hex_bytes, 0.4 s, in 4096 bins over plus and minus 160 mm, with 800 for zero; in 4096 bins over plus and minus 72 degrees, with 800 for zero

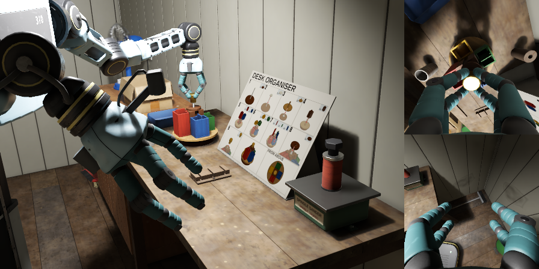R -36 237 455, 68 73 2, 3 0 -100, 69, tips 19 -42 131, 19 43 131, -19 42 131, -19 -42 131. L -54 388 1495, 0 100 -1, 99 0 -12, 5, tips 20 10 130, 19 -12 130, -19 -12 130, -19 11 130. Base. Camera 567, -2 34 94, 100 5 0

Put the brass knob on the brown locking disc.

80080080080080080061B800800800800800800800800800800800800800800800800800800FFF80880D8018007F18018007F380080080E802800800800
